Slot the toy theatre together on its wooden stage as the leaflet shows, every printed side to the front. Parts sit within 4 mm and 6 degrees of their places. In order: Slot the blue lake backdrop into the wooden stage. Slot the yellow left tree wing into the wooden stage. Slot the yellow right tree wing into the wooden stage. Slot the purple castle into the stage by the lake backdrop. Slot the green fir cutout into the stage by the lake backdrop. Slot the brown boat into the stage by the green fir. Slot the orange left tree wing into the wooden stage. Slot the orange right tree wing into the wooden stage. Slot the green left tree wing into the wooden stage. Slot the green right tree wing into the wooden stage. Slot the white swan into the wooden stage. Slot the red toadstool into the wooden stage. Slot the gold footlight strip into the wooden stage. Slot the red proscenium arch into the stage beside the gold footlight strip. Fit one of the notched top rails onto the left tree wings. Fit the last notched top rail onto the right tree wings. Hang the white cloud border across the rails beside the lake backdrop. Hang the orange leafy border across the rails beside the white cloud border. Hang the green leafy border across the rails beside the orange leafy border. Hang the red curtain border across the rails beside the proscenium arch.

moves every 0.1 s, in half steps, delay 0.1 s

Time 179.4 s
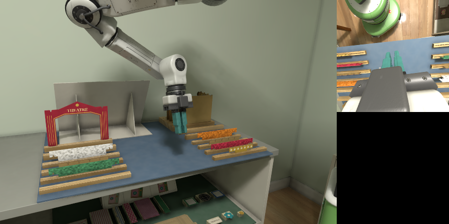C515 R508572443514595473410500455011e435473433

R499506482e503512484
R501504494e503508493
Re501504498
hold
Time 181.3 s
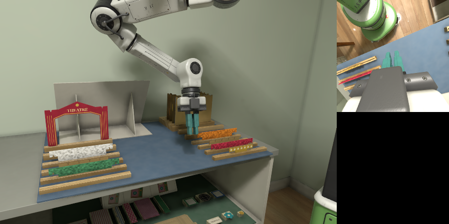C515 R520575452506595468402500482011e446476455

B502508426
B502508424
B502508422
B502508422
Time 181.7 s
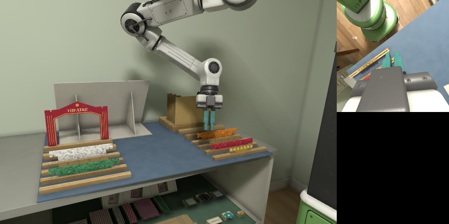C515 R537575464499595468400500505011e465476484

B502508424
B502507426
B502507430
B502507435
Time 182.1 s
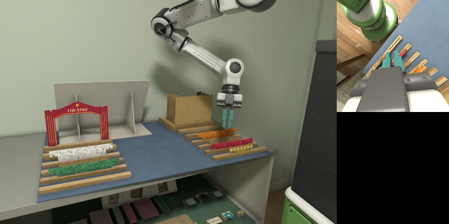C515 R559575473490595469405500531011e497476513

B502506441
B501505448
B501504456
B501504466
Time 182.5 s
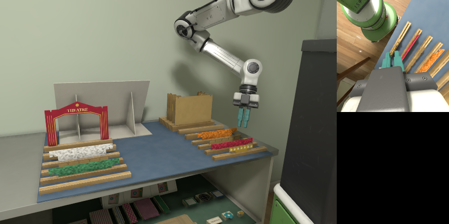C515 R572575475486595471411500545011e515476523

B501503475
B500501484
hold
hold
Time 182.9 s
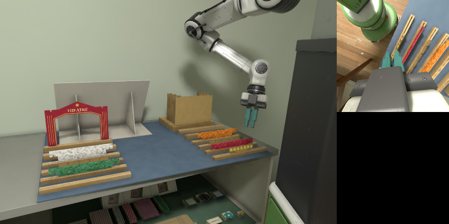C515 R578575476484595472414500551011e526476528

hold
hold
R500498500 B500500500
R503490503500502500500
R504482506500504500500
